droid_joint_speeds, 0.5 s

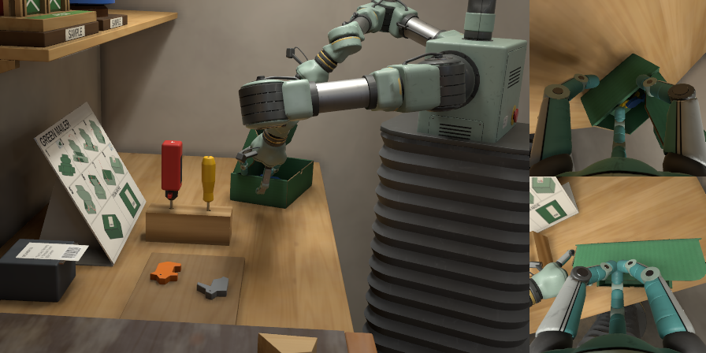R joints 111 26 -105 124 -141 81 19, 514 -28 1114, 59 21 -78, -27 -86 -44, 0, tips 0 -9 147, 7 2 147, -5 2 146. L joints 82 43 -102 119 -147 63 81, 513 107 944, 44 -34 -83, 90 23 38, 61, tips 0 38 147, 33 -19 147, -35 -16 147. Torso joints 428. Base. Camera -312 1636 1438, 45 -85 -27, -88 -48 5

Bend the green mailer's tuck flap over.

[-0.19, -0.04, -0.12, 0.01, -0.38, 0.02, 0.17, 1.00, 0.000, 0.000, 0.000, 0.000, 0.000, 0.000, 0.000, 0.002, -0.001, 0.00, 0.00, 0.00, 0.01, -0.01, 0.00, 0.00, 0.57, 0.000, 0.000, 0.000, 0.000, 0.000, 0.000, 0.003, -0.007, -0.001, 0.000, 0.000, 0.000, 0.000]
